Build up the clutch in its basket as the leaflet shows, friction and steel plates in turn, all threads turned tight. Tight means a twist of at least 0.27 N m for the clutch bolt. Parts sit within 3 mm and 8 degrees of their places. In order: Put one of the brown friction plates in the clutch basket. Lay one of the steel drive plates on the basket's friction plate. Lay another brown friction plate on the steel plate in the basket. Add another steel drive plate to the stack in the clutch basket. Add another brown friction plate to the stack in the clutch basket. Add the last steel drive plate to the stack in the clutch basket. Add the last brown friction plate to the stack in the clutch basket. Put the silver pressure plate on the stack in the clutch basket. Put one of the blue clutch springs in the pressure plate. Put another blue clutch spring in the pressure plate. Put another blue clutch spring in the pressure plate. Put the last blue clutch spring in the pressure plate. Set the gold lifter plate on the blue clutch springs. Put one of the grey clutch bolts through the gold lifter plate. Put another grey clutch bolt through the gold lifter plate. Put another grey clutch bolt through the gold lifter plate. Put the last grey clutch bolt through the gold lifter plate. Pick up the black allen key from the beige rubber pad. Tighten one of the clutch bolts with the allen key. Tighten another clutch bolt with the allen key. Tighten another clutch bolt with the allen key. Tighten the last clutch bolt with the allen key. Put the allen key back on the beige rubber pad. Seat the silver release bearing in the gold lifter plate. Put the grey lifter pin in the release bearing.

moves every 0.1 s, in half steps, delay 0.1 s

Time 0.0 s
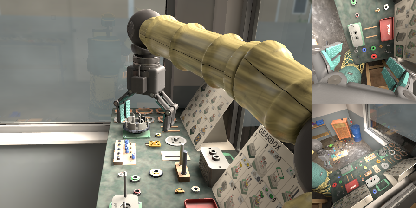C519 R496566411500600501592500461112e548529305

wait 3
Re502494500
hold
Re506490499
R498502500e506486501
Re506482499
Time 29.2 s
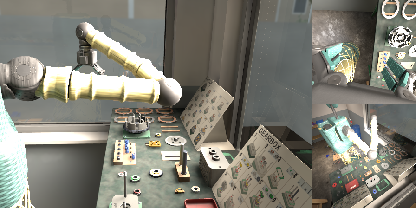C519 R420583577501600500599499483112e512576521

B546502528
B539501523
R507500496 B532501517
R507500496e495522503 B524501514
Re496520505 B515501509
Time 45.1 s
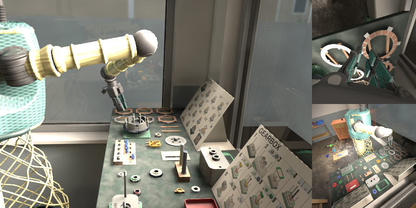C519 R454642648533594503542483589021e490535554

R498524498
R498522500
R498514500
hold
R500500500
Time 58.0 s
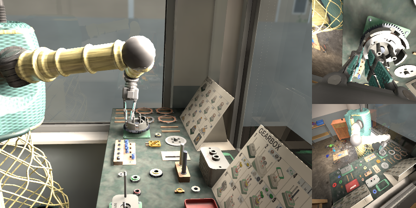C519 R471630581495595470599507507020e488534487

R502494500
R502484500
R501472506
R500466512500500500503
R506472531500490498500e504486527
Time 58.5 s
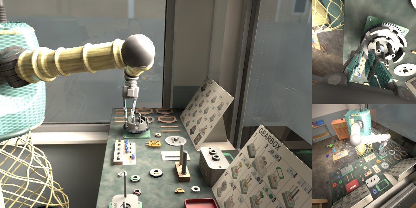C519 R471627582495595470599507507018e487532486

R513484556501474494500e512486558
R519492583503464492500e517484583
R520498595501458490500e518486593
R521502598503458490500e514490593
R521506596505458491500e509492586
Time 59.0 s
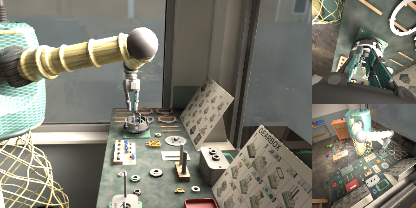C519 R475623599508595471595502532021e490528503

R521512596507456491500e508500578
R521522596507456491500e506508573
R522530594509458491500e505514567
R520534591509458491500e504518563
R520534591509456493500e502520559
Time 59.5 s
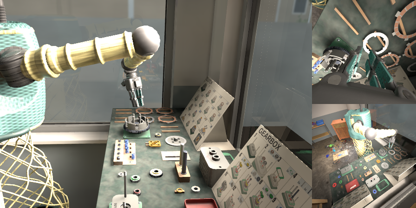C519 R481627625525595482574493566021e492529526

R520534593511456493500e501522553
R517534581511462495500e503526541
R514536562509470495500
R509534540506480497500
R504530519
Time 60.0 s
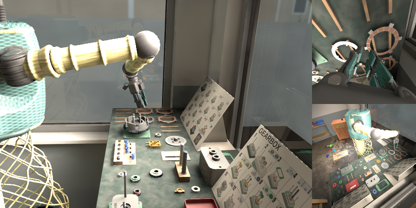C519 R486637648533594499545485588021e493535541

R501520504
R500510498
hold
hold
hold
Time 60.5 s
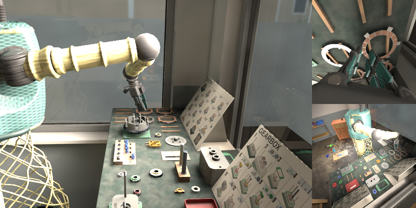C519 R486642650534594502542483589021e493537543

R500512498
R500526498502500500500e502518498
R500530498e504526497
R500524498
R498512500
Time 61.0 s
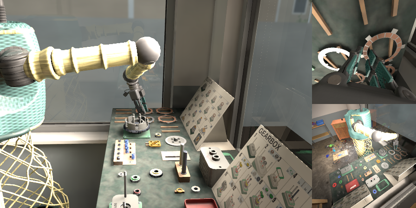C519 R487647650533594503542482589021e493541543

R496506499
hold
hold
R500502502500498500486
hold
hold
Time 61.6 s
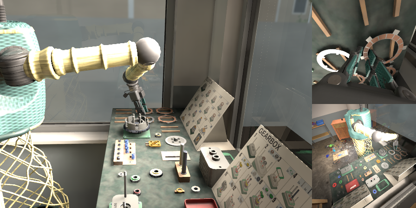C519 R487648650534594503542482589018e493541543

hold
hold
hold
R500490498
R499476496498502500500
R496458485498510502500
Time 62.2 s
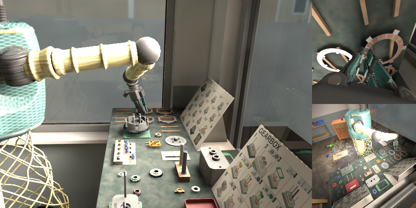C519 R487646649534594503541482589011e493541542

R492446471496520501500e497470479
R490434456496528503500e496466469
R487426446493534505500e495458463
R486420440491536505500e495458459
R484422437491536505500e494462457
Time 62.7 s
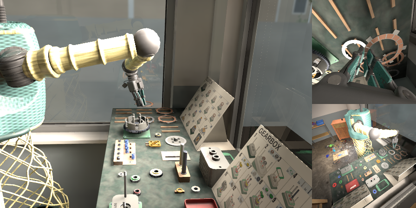C519 R484627637530595491564487575011e492530533

R483440431493536505500e495470449
R482462421493538507500e496480443
R480482411493538507500e497490433
R477494404495536507500e496500425
R477498402495536507500e495506419
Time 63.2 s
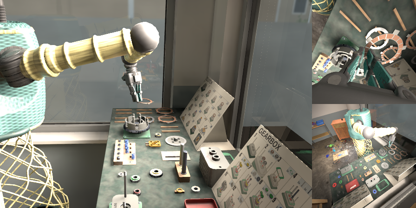C519 R479618617520596479585494552011e491525519

R477498400495538507500e491508416
R477500400495538507500e488510412
R475502402495536507500e484512409
R477508412497534508500e483518415
R482514427497530508500e484520423
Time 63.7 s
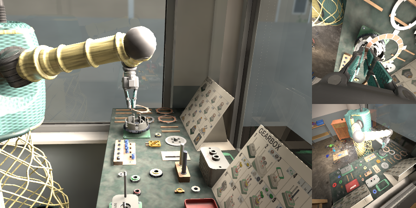C519 R473619590505596472598501521011e488527495

R488520454497518506500e491520458
R494522481
R497516496500502500500
R498506500
hold
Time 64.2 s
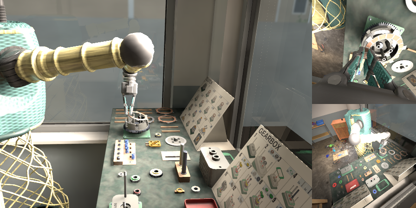C519 R471623581499596471600504509011e486532484

hold
hold
hold
R498506500498500500500
R498516498498500502500
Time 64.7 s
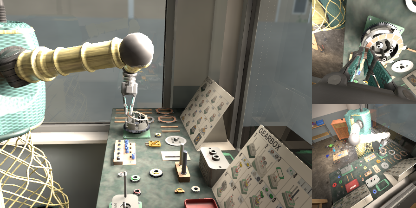C519 R471623581499596471600504509011e486532484

R498524500
R498526500
R498522500
R498514500
R498508502
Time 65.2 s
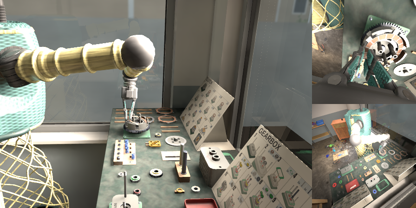C519 R470630581498595470599505509011e487533486

hold
hold
hold
R498498500498500500510
R500498500498500500507
hold
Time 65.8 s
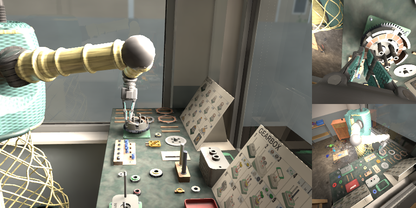C519 R470630581498595470599505509012e487534487

hold
R498494502
R498484502e499500494
R499474504
R501468510
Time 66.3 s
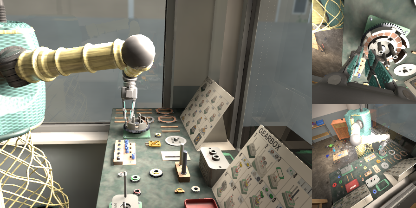C519 R470629581498595470599505509018e487533486

R506472529500500498503
R511484556501500492500
R516494577502500488500e516486579
R518498591502500488500e518492593
R518504593502500488500e515492599
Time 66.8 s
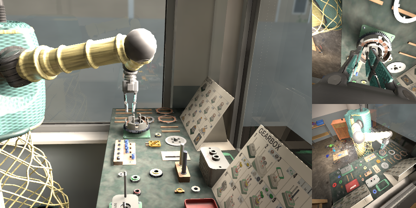C519 R473623592503596471600500509021e489529497

R520510593502500486500e511492600
R518528589502500486500e509506598
R515550581502500486500e508516594
R514562564504500486500e508528576
R510564548504500488500e506532561
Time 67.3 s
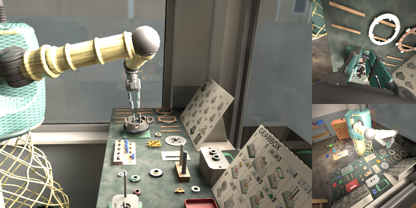C519 R478631619515594471599487509021e493531529

R506554529e502524545
R502538512e501518522
R500522502e501512506
Re503510496
R500502500
